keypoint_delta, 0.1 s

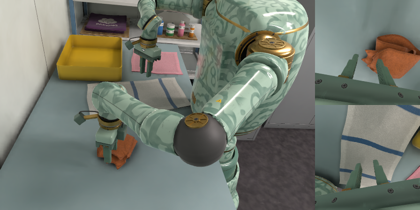R 3 495 888, 0 100 -2, -72 1 70, 28. L -84 571 499, 0 100 -1, 18 1 98, 44. Base. Camera 1431, 6 60 80, 99 -11 0

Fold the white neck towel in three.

R500500500 L490500480500499500500499500
